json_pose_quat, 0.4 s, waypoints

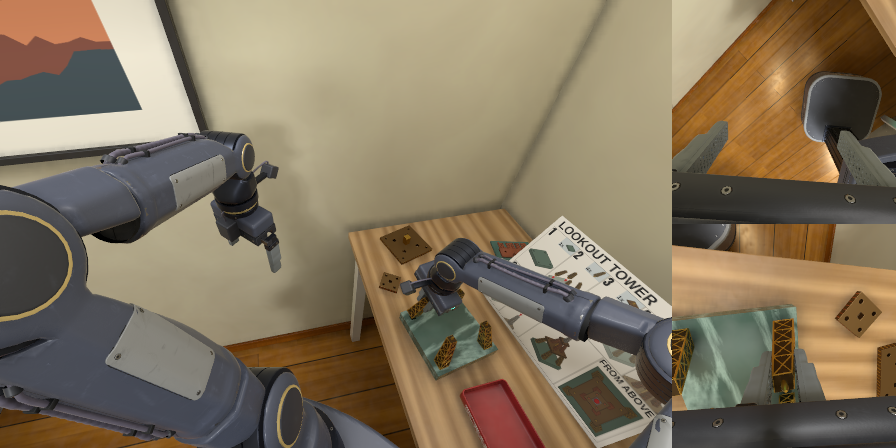R 496 96 115, 11 13 -99, 54 83 17, 20. L 263 410 329, 0 0 -100, 0 -100 0, 110. Base. Camera 39 48 800, 58 41 -71, 58 -82 0
{"right": {"position": [0.496, 0.096, 0.115], "rotation": [0.032, 0.284, 0.955, 0.080], "gripper": 0.020}, "left": {"position": [0.263, 0.410, 0.329], "rotation": [0.001, 1.000, 0.000, -0.001], "gripper": 0.110}, "base": [0.000, 0.000, 0.000]}

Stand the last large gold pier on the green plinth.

{"right": {"position": [0.496, 0.094, 0.116], "gripper": 0.000}, "left": {"position": [0.263, 0.410, 0.328], "rotation": [0.000, 1.000, 0.000, 0.000]}}
